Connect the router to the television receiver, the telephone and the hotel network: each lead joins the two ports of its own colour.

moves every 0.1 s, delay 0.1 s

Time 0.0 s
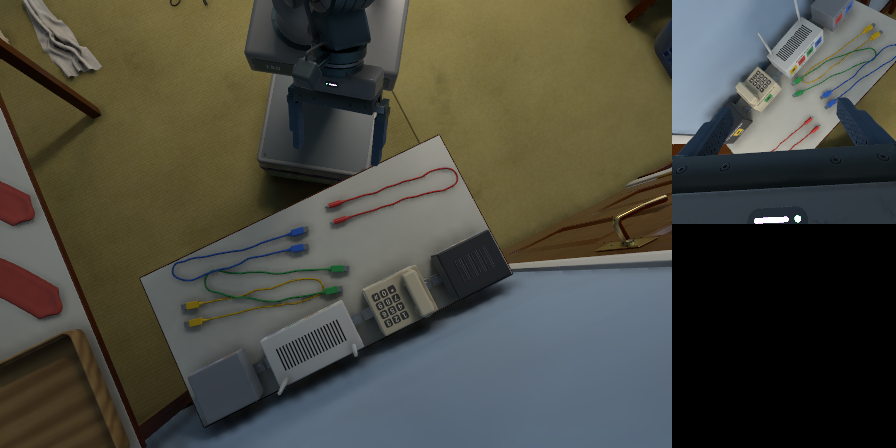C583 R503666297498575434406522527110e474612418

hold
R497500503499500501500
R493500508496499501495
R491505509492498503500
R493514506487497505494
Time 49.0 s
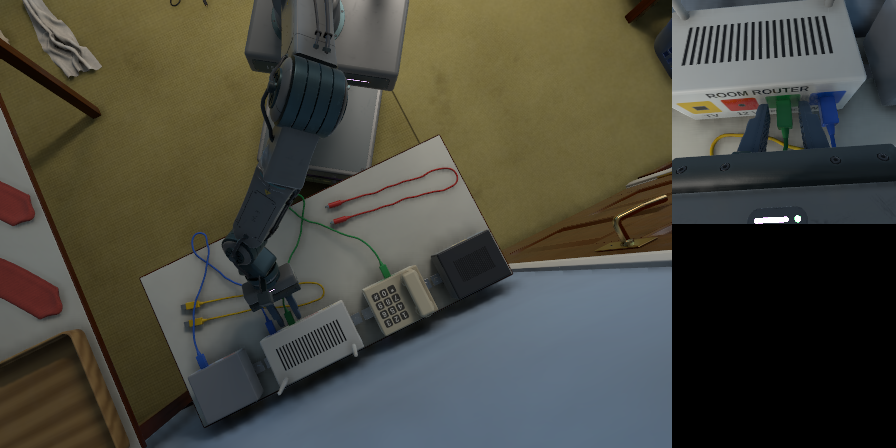C583 R477762229533565431410499457030e492657315

R488485509502507500500
R484484510502512500500
R482486507503517501500
R481488505504519501500
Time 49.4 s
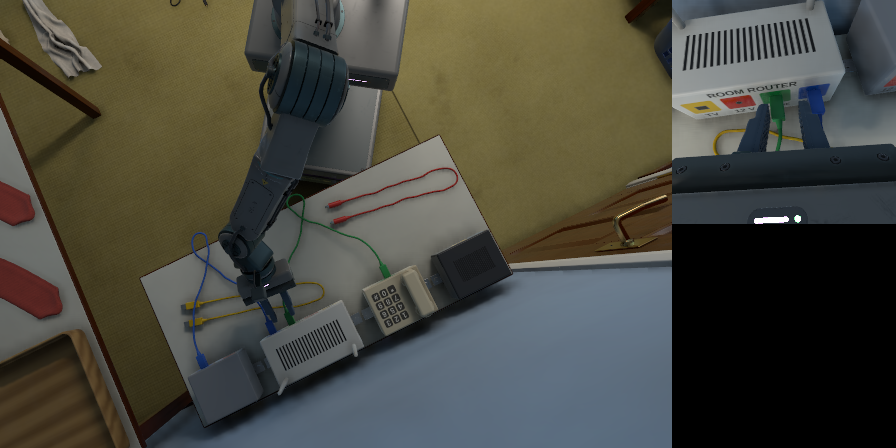C583 R473758232526566430406500466030e492652318

R480490505504520501500
R478491505503520501500
R478492503503520501500
R478493502503519500500
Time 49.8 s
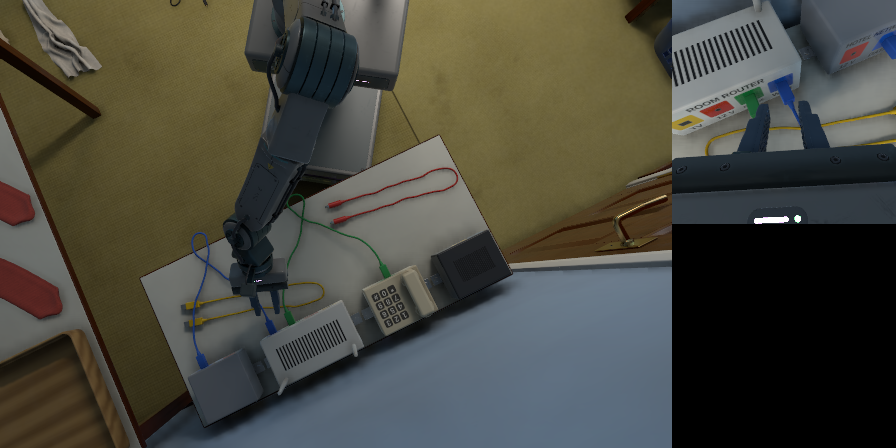C583 R465753234505570429400500493030e496646323

R477493502502519500503
R477494503501520500500
R478495503501520500500
R477496502501520500500
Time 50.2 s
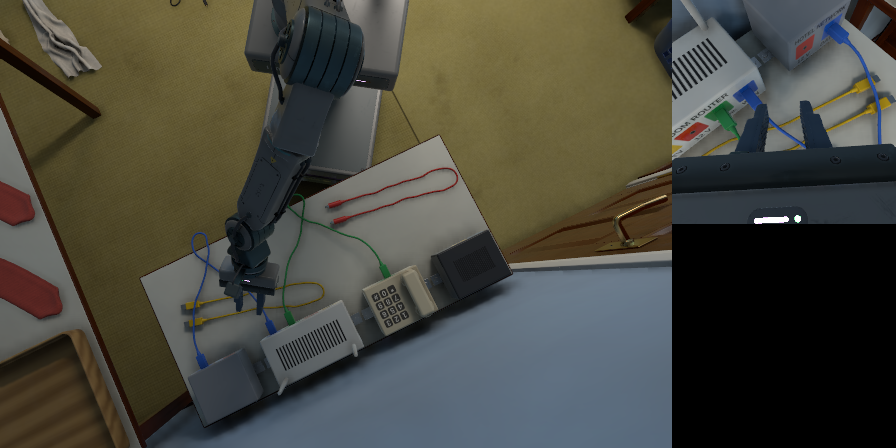C583 R455751235486573433402500521033e498644325

R476496501501520500500
R476498502500520500500
R477498501499520500500
R477499502499519501500
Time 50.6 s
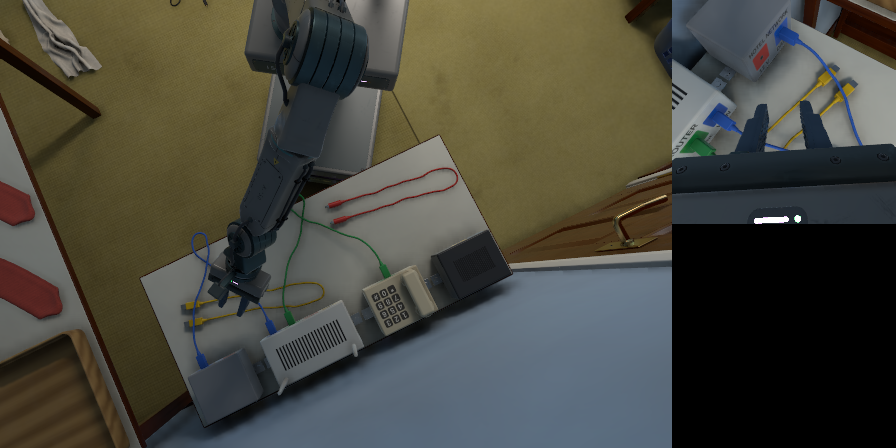C583 R446749236468573440412500548033e499645324

R476499501499519501500
R476501502499520502500
R476502501498520502500
R479504501498519502500
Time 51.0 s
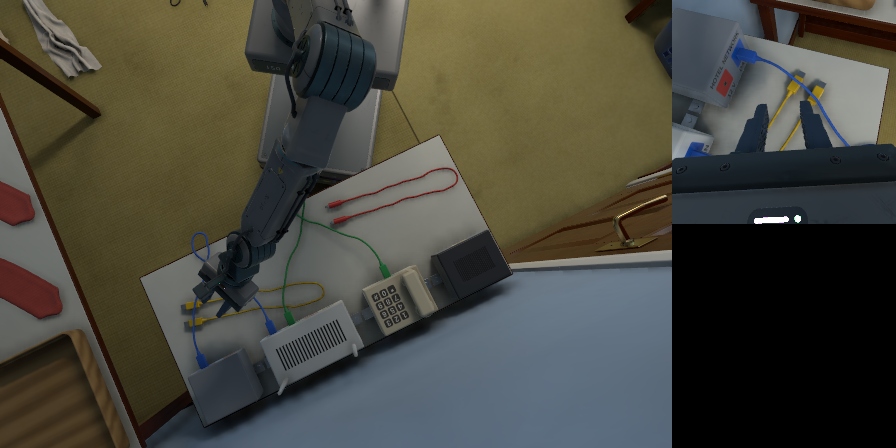C583 R436749237451572451429500571033e501650321

R479505501498519503500
R479508501498520503500
R481511500498520503500
R484514500498519504500
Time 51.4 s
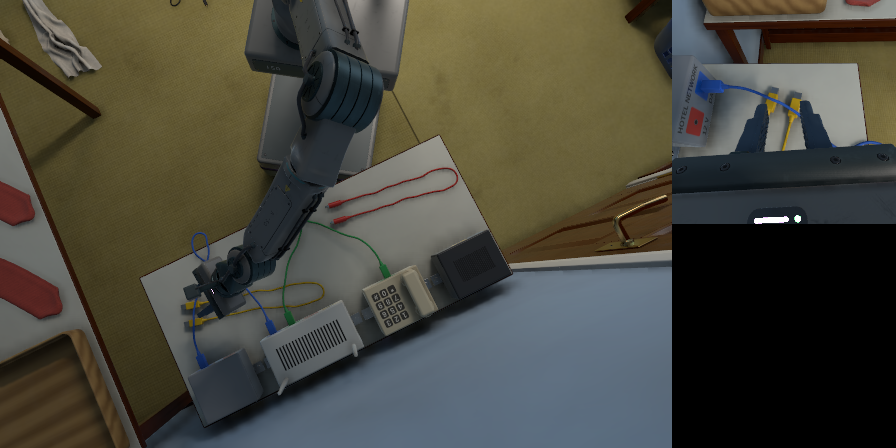C583 R427752237437569465452500587033e504659316

R487516501499518504500
R492517501499515503500
R495515501499511502500
R498509500499506502500
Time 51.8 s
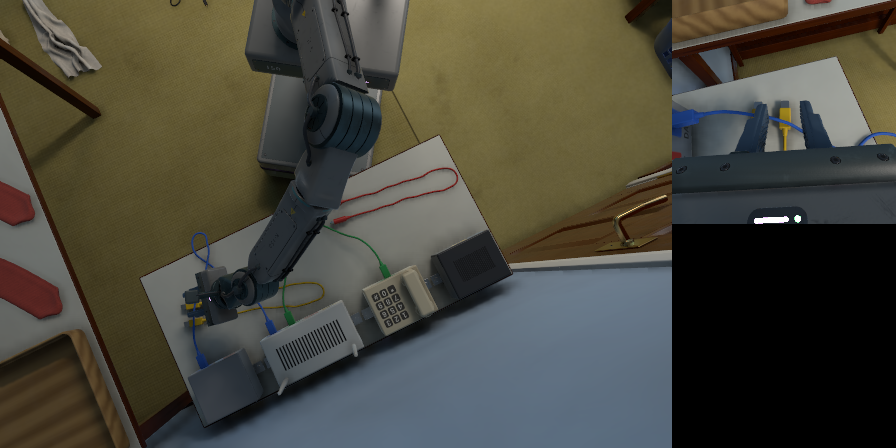C583 R421758237427565481475500597033e504671310

hold
hold
hold
hold
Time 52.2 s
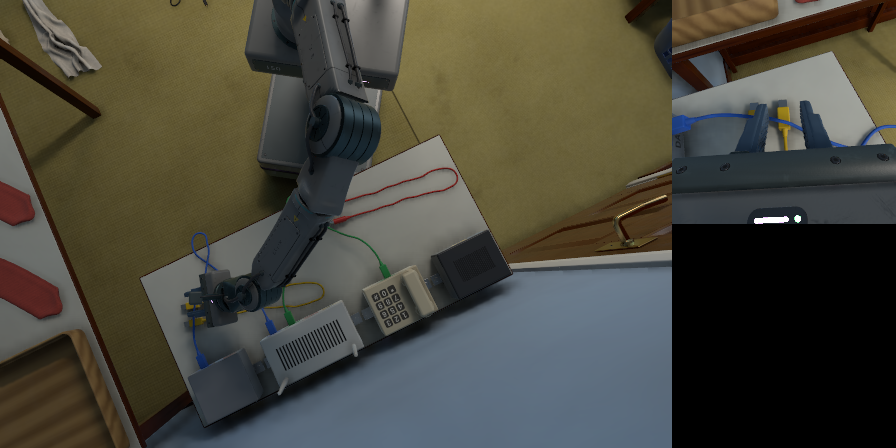C583 R421760237425564485481500598033e504675309

R502501501500500500497
R512505502
R522509503
R522515503
R514518502
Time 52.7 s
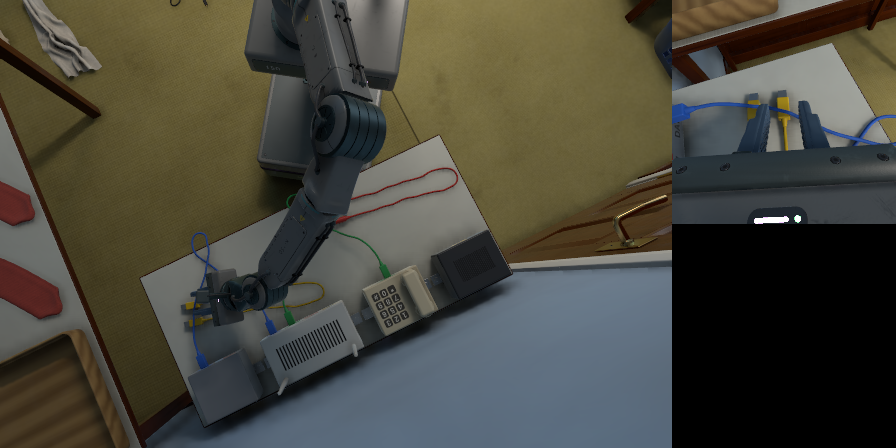C583 R425762238425564485481500598030e508676310

R504517501
R498513499
R491507498
R485503497
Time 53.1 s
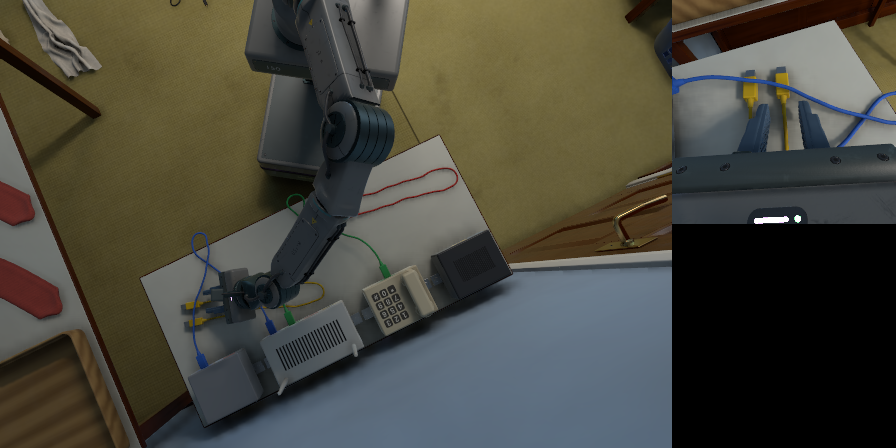C583 R429769238425564485481500598030e510680309

R481501497
R482501496
R484502497
R488503498
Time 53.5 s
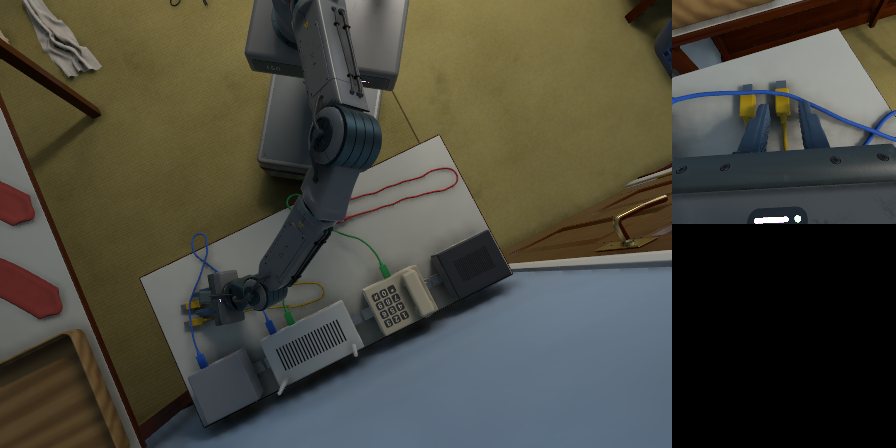C583 R422770237425564485481500598030e505682307

R494502499e497503499
Re501502500
hold
hold
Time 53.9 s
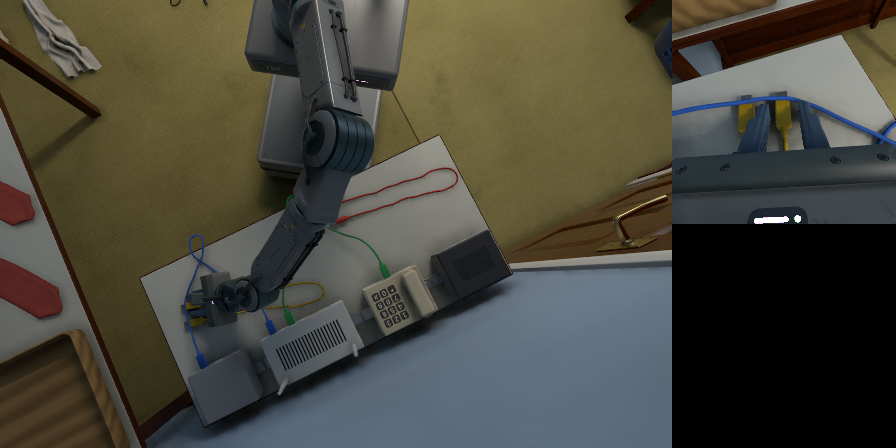C583 R419771237425564485481500598030e502683306

R499500500501500500470
hold
hold
hold
